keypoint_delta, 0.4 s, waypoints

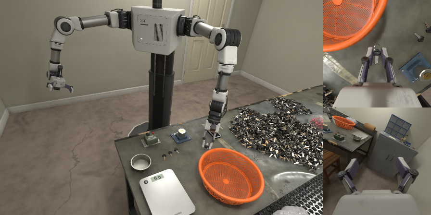R -544 499 903, 60 7 -80, -71 -41 -57, 95. L 274 668 680, -16 91 -37, -94 -2 35, 21. Camera 727, 3 54 84, 100 -5 0

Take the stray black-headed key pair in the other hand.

R542488468500502510510556506 L430459499500495493462500512
